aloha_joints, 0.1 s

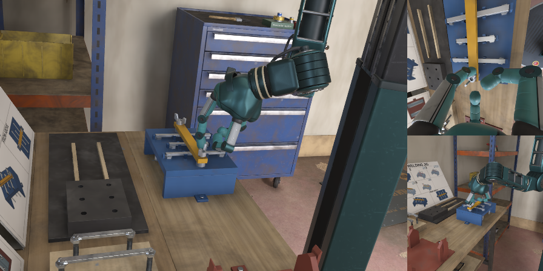R joints -85 -4 113 -67 -101 -106, 264 246 103, 42 -6 -91, -90 13 -42, 14, tips 0 -6 155, 17 10 112, -17 10 113. Torso joints 737. Base. Camera 213 987 442, 7 -91 -40, -98 -14 13
[-1.483, -0.069, 1.976, -1.170, -1.761, -1.854, 0.09, 0.000, -0.006, 0.155, 0.017, 0.010, 0.112, -0.017, 0.010, 0.113, 0.737, 0.000, 0.000, 0.000]

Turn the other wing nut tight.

[-1.529, -0.050, 1.956, -1.181, -1.800, -1.835, 0.07, 0.000, -0.002, 0.154, 0.017, 0.010, 0.112, -0.017, 0.010, 0.113, 0.737, 0.000, 0.000, 0.000]
